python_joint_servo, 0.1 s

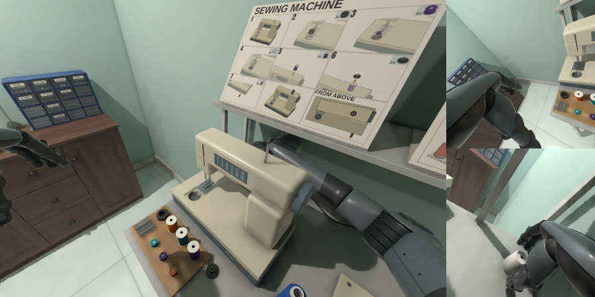R joints 49 42 -42 76 57 -45 6, 762 -177 35, 20 10 -97, 86 46 23, 62, tips 16 7 123, 27 86 125, 6 86 125, -13 40 67. L joints -9 83 58 127 -87 99 -145, 360 299 318, 6 -4 -100, -100 -7 -5, 96, tips 17 13 122, 29 -106 123, 6 -107 125, -18 -107 121. Torso joints 534. Base. Head -3 34. Camera 139 -4 528, 83 -4 -56, -5 -100 0
right.servo_j([0.863, 0.734, -0.727, 1.327, 0.998, -0.778, 0.099])
right.gripper.move(0.062)
right.move_thumb(0.016, 0.007, 0.123)
right.move_index(0.027, 0.086, 0.125)
right.move_middle(0.006, 0.086, 0.125)
right.move_ring(-0.013, 0.040, 0.067)
left.servo_j([-0.155, 1.454, 1.009, 2.218, -1.518, 1.732, -2.530])
left.gripper.move(0.096)
left.move_thumb(0.017, 0.013, 0.122)
left.move_index(0.029, -0.106, 0.123)
left.move_middle(0.006, -0.107, 0.125)
left.move_ring(-0.018, -0.107, 0.121)
torso.move(0.534)
base.move(0.000, 0.000, 0.000)
head.move(-0.054, 0.593)

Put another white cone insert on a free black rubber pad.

right.servo_j([0.869, 0.722, -0.739, 1.305, 0.990, -0.789, 0.105])
right.move_index(0.027, 0.085, 0.125)
right.move_ring(-0.013, 0.040, 0.066)
